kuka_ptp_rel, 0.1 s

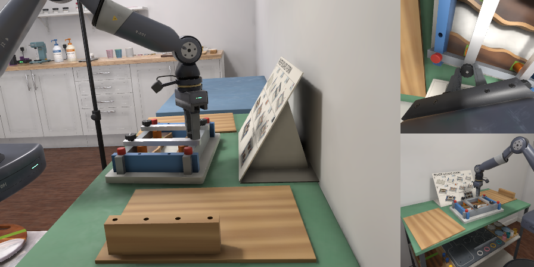R joints -22 54 63 0 63 168, 584 213 100, 0 0 -100, -57 82 -1, 29. Torso joints 509. Base. Camera 788 -716 379, -19 94 -28, 98 17 -7

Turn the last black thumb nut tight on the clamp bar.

PTP_REL {A1 0.03, A2 -0.02, A3 0.04, A4 0.07, A5 -0.07, A6 -11.23}
GRIP(38.6)
